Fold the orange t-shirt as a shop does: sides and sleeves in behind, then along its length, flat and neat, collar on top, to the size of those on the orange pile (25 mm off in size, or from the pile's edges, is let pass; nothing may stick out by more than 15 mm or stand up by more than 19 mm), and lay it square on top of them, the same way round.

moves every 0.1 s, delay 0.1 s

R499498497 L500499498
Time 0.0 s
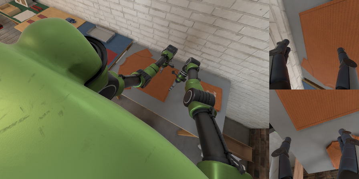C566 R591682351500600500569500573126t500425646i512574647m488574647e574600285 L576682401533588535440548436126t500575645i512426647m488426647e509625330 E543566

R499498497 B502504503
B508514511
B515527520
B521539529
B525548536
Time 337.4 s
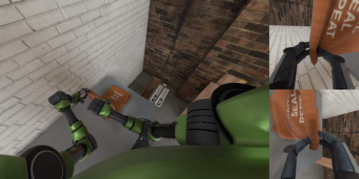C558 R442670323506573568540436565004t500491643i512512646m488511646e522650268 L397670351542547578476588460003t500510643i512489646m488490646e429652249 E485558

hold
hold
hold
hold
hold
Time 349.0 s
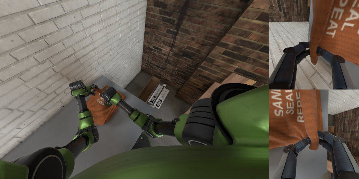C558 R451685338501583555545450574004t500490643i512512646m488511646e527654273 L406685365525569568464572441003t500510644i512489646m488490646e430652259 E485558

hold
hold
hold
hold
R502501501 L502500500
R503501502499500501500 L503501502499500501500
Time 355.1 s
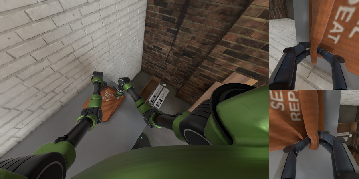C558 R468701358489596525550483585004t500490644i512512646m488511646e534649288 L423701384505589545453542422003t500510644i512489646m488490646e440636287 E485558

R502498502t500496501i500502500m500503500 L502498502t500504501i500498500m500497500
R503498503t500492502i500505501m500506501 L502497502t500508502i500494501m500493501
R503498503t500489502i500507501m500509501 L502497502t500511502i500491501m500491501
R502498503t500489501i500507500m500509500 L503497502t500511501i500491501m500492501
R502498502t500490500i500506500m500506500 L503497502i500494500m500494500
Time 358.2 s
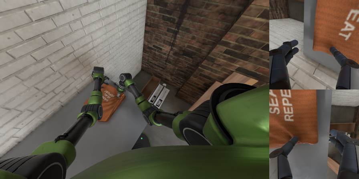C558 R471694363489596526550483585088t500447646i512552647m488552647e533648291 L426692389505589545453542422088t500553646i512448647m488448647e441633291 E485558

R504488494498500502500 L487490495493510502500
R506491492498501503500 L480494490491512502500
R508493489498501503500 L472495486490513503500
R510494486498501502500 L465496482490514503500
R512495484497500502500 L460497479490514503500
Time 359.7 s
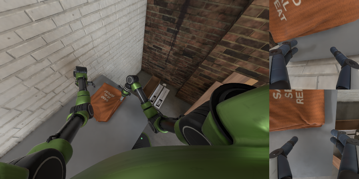C558 R481688348481597517552495585090t500446646i512553647m488553647e542653280 L390688368512599509416514448090t500554646i512447647m488447647e427631290 E485558

R507499485498500501500 L471501474495514500500
R507499485498500501500 L471503473494514500500
R507499485498499501500 L472503473494514500500
R506499486498499501500 L475503475495514500500
R506499488 L478502477496513500500
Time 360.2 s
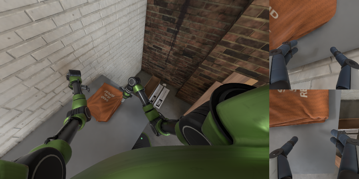C558 R484688343480597515552498585090t500446646i512553647m488553647e545654276 L378690358513599499407511464090t500554646i512447647m488447647e423633286 E485558

R505499490498500501500 L483502480496510500500
R504499492 L487501484497507500500
L492501490
hold
L499499498500501501500
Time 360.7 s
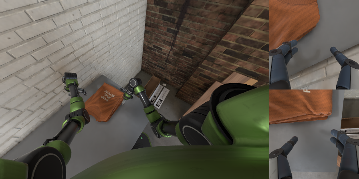C558 R485688340479597513552500585090t500446646i512553647m488553647e546655274 L372691351513599493404511475090t500554646i512447647m488447647e421635283 E485558

hold
L501499499
hold
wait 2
L501498499500501501500t500496500i500504500m500504500
L502497499500502502500
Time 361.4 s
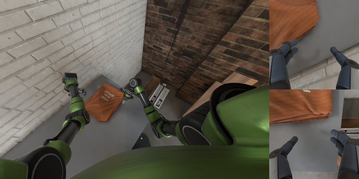C558 R485688340479597513552500585090t500446646i512553647m488553647e546655274 L372691351512599493404510476090t500554646i512447647m488447647e421636282 E485558

L503496498501503504500t500496500m500504500
L505495497501504506500t500496500i500504500m500504500
L506495497502505508500t500496500i500504500m500504500
L507494497502506509500t500495500i500504500m500504500
L507495496502507510500t500495500i500504500m500504500
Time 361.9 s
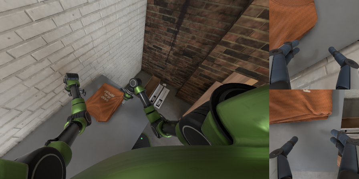C558 R485688340479597513552500585090t500446646i512553647m488553647e546655274 L373689351506600493402505480079t500549646i512452647m488452647e424638280 E485558

L507495496502507510500t500495500i500504500m500505500
L507497495502507510500t500495500i500504500m500505500
L507497495502507510500t500495500i500505500m500505500
L507498495502507510500t500495500i500505500m500505500
L507498495502507510500t500495500i500505500m500505500
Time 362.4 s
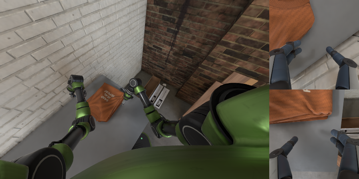C558 R485688340479597513552500585090t500446646i512553647m488553647e546655274 L375688349492600496401492489066t500542646i512458647m488459647e429643274 E485558

L507499495502506511500t500495500i500505500m500505500
L507499495502506510500t500495500i500505500m500505500
L508500495502507510500t500495500i500505500m500505500
L507500494501507510500t500495500i500505500m500505500
L507502493501507511500t500495500i500505500m500505500
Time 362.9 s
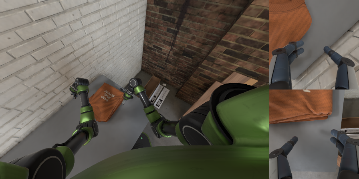C558 R485688340479597513552500585090t500446646i512553647m488553647e546655274 L377688348479598500402479497053t500535646i512465647m488465647e435647268 E485558

L507502493501506511500t500495500i500506500m500505500
L506504492501506511500t500495500i500506500m500506500
L506506491501507511500t500494500i500506500m500506500
L505507491501507511500t500494500i500506500m500506500
L505509490501507511500t500494500i500506500m500506500
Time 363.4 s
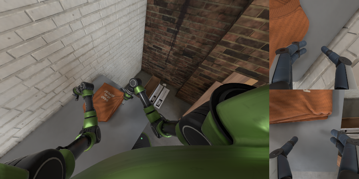C558 R485688340479597513552500585090t500446646i512553647m488553647e546655274 L379689346465594504407465505038t500527646i512472647m488473647e439651260 E485558

L505510490501506511500t500494500i500506500m500506500
L505511489501506510500t500494500i500506500m500506500
L505511489501506509500t500494500i500506500m500506500
L505510490501506508500t500494500i500506500m500506500
L504508492501505507500t500494500i500506500m500506500
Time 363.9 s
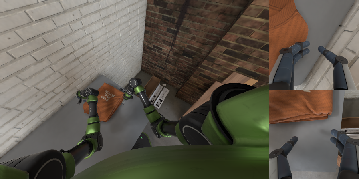C558 R485688340479597513552500585090t500446646i512553647m488553647e546655274 L380693342453588508413452513021t500519646i512481647m488481647e443654251 E485558

L503507493500503506500t500494500i500506500m500506500
L502504496500502504500t500494500i500506500m500506500
Lt500494500i500506500m500506500
Lt500494500i500506500m500506500
Lt500495500i500506500m500506500
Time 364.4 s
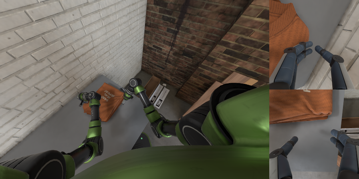C558 R485688340479597513552500585090t500446646i512553647m488553647e546655274 L381696340447584511418446517004t500510646i512489647m488489647e444655247 E485558

L500499499t500498499i500503499m500502499
Lt500494498i500505498m500505498
Lt500493496i500506497m500506497
L500500499t500491496i500507497m500507497
L500502499t500495498i500504499m500505499
L500504499t500499500i500502500m500502500
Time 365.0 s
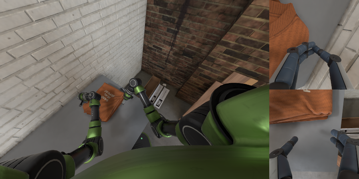C558 R485688340479597513552500585090t500446646i512553647m488553647e546655274 L381696340447584511418446517000t500503644i512495646m488495646e444655247 E485558

L501505499
L501506499i500501499m500501499
L501506499i500501499
L501507499t500499499
L500507499t500498499i500502499m500502499
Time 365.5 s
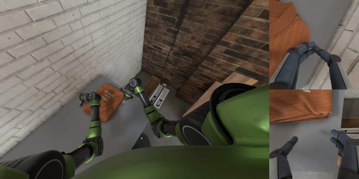C558 R485688340479597513552500585090t500446646i512553647m488553647e546655274 L381698340447584511418446517000t500504645i512495646m488495646e444655247 E485558

L500507499
L500507499
L500507499
L501507499
L501507499t500494498i500504499m500505499
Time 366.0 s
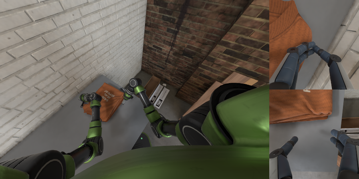C558 R485688340479597513552500585090t500446646i512553647m488553647e546655274 L381701340447584511418446517000t500504645i512495646m488495646e444655247 E485558

L501506500t500492496i500506497m500507497
L501507500
L500507499m500506497
L500507499
L500507499i500505498
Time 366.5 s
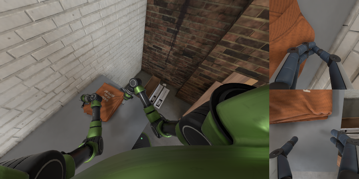C558 R485688340479597513552500585090t500446646i512553647m488553647e546655274 L381704340447584511418446517000t500503644i512496646m488496646e444655248 E485558

L500508499
L500509499t500493497
L500510499t500493497
L500512499
L499499499
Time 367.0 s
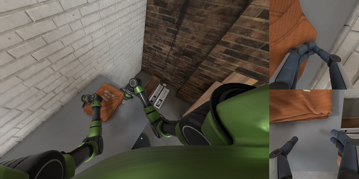C558 R485688340479597513552500585090t500446646i512553647m488553647e545655275 L381705341447584511418446517000t500503645i512498645m488498645e443655249 E485558

L499498499i500503499
hold
hold
hold
hold
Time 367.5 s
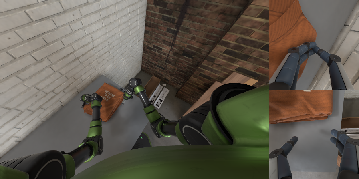C558 R485688340479597513552500585090t500446646i512553647m488553647e546655274 L381705341447584511417446517000t500503645i512497646m488497646e444655248 E485558

hold
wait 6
L500498498
L500494498
L500489498
L500484499
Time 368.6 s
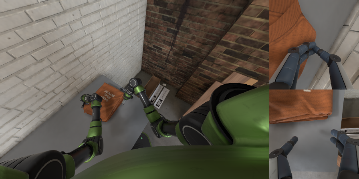C558 R485688340479597513552500585090t500446646i512553647m488553647e546655274 L381704340447584511418446517000t500503645i512497646m488497646e444655248 E485558

L500480499
L501479499
L501482500
L502487501500500501500
L505492505
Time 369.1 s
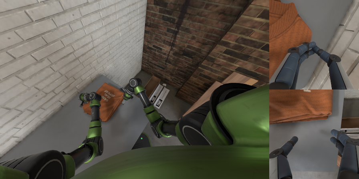C558 R485688340479597513552500585090t500446646i512553647m488553647e546655274 L381698340447584511418446517000t500503644i512497646m488497646e444655247 E485558

L508494510500501501500t500498499i500501499m500502499
L511496515500502500500t500499500i500499500m500501500
L514497518i500501500m500501500
L515498519t500500499i500501500m500501500
L515497520501501500500i500501500m500501500
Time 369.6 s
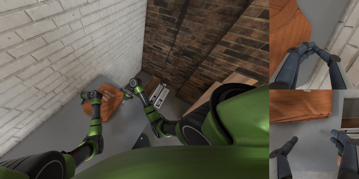C558 R485688340479597513552500585090t500446646i512553647m488553647e546655274 L384696344446584511418445518000t500504645i512495646m488496646e444654250 E485558

L513498517t500500499
L510498514500501500500t500498499i500502499m500502499
L507499508500501500500
hold
hold
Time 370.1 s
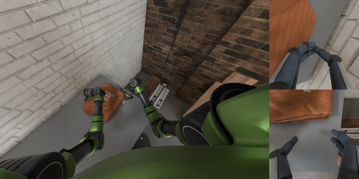C558 R485688340479597513552500585090t500446646i512553647m488553647e546655274 L388695351447584512419445519000t500504644i512496646m488496646e444653255 E485558

hold
hold
L503499501
L507499503500501499500
L512499505500501498500
L517499507499502497500
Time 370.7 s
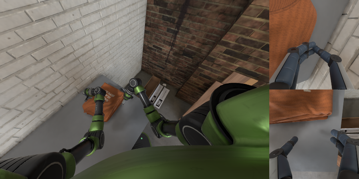C558 R485688340479597513552500585090t500446646i512553647m488553647e546655274 L390695352447584513418446519000t500504644i512496646m488496646e445653255 E485558

L522499510499502496500
L526499512499503496500
L528499513499503495500
L528499513499503495500
L528499513499503495500
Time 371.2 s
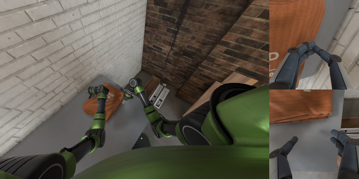C558 R485688340479597513552500585090t500446646i512553647m488553647e546655274 L399695356452587513416450523000t500504644i512496646m488496646e446652258 E485558

L528499513498503495500
L529499513498504495500
L528499513499504495500
L527499513499503496500
L524499511499503496500
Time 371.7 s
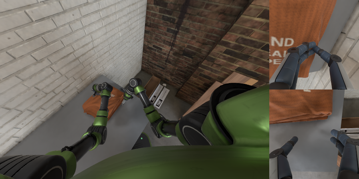C558 R485688340479597513552500585090t500446646i512553647m488553647e546655274 L410695362458590514415456527000t500504644i512496646m488496646e448651262 E485558

L519499509
L514499506
L509499503500501498500
hold
L502499500
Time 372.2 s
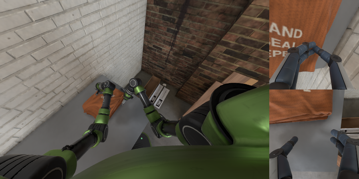C558 R485688340479597513552500585090t500446646i512553647m488553647e546655274 L416695365461591514414459530000t500504644i512496646m488496646e449649265 E485558

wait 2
L500500499
L500502499
L500504499
L500506499
L500506499
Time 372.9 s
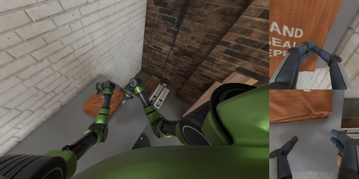C558 R485688340479597513552500585090t500446646i512553647m488553647e546655274 L416696365462591514414460530000t500504644i512496646m488496646e449649265 E485558

L500507499
L501507499
L501507499
L501507499
L500507499
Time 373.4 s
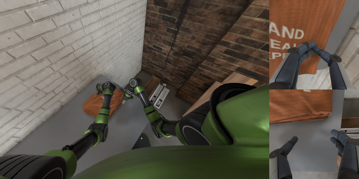C558 R485688340479597513552500585090t500446646i512553647m488553647e546655274 L417699365462591514414460530000t500504644i512496646m488496646e449649266 E485558

L500507499
L500507499
L500507499t500494498i500503498m500504498
L500506499t500492497i500506498m500506498
L500506499t500492497
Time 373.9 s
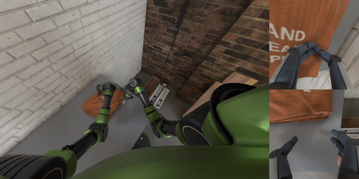C558 R485688340479597513552500585090t500446646i512553647m488553647e546655274 L417702365462591514414460530000t500504644i512496646m488496646e449649266 E485558

L500507499i500505498
L501507499m500505497
L501507499
L500507499i500505498
L500509499m500505498
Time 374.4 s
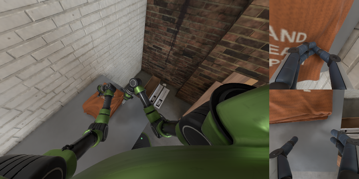C558 R485688340479597513552500585090t500446646i512553647m488553647e546655274 L417704365462591514414459530000t500503644i512497646m488497646e449649266 E485558

L500510499
L500511499
L499513499
L499500500
hold
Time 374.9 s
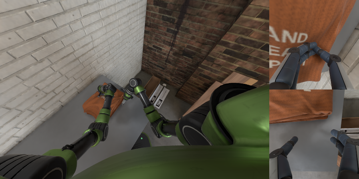C558 R482689341479597513553500585090t500446646i512553647m488553647e543656275 L414706367462591515414459530000t500504645i512499645m488499645e446650268 E485558

hold
hold
hold
hold
L499497499
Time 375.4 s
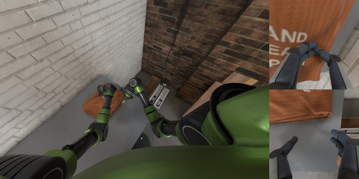C558 R485688340479597513552500585090t500446646i512553647m488553647e546655274 L417705365462591514414459530000t500503645i512498645m488498645e449649267 E485558

L499492499
L499483499
L500477499
L500477498
L499482498499500501500
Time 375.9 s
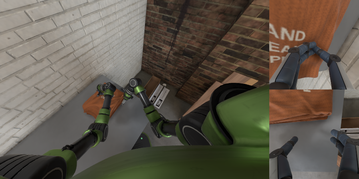C558 R485688340479597513552500585090t500446646i512553647m488553647e546655274 L417701365462591514414460530000t500503644i512497646m488497646e449649266 E485558

L497489497499499501500
L494494495
L491497493t500498499i500502499m500502499
L488498490500499500500
L485498487t500499499i500501499m500501499
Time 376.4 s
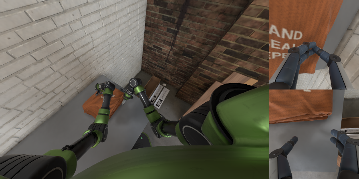C558 R485688340479597513552500585090t500446646i512553647m488553647e546655274 L415696364461591513414459530000t500503644i512497646m488497646e449649265 E485558

L481498485500498500500t500499500i500500499m500501500
L478498483t500499500
L475499481i500501500
L471499478500499500500i500501500m500501499
L468499476t500500499i500501500
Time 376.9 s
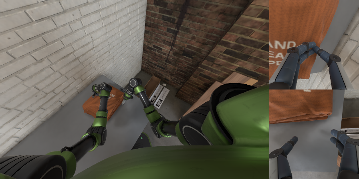C558 R485688340479597513552500585090t500446646i512553647m488553647e546655274 L408696359461591512413459528000t500504645i512496646m488496647e447651260 E485558

L465499473500499500500m500500499
L463499471m500501500
L460499469500498500500t500499500m500501500
L458499468
L458499468
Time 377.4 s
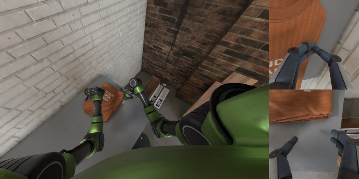C558 R485688340479597513552500585090t500446646i512553647m488553647e546655274 L394696349462592512413460527000t500504644i512496646m488496646e444654252 E485558

L461499470500499501500
L468499475
L475499480
L485499487
hold
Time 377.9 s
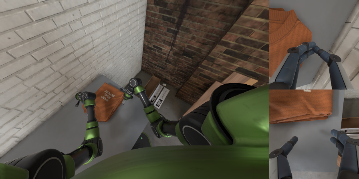C558 R485688340479597513552500585090t500446646i512553647m488553647e546655274 L380696338461592511412460526000t500504645i512496646m488496646e443655245 E485558

hold
hold
hold
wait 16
L500502499
L500504499
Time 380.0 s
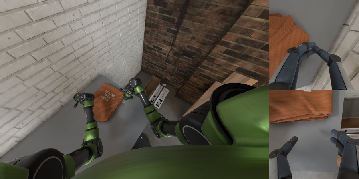C558 R485688340479597513552500585090t500446646i512553647m488553647e546655274 L378696337461591511412459526000t500504645i512496646m488496646e443655244 E485558

L500506499
L501507500
L501507500
L501507500
L500506499
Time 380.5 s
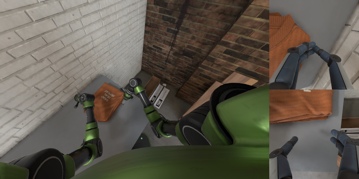C558 R485688340479597513552500585090t500446646i512553647m488553647e546655274 L378698337461591511412459526000t500504645i512496646m488496646e443655244 E485558

L500507499
L500507499
L500507499
L500506499
L501507499
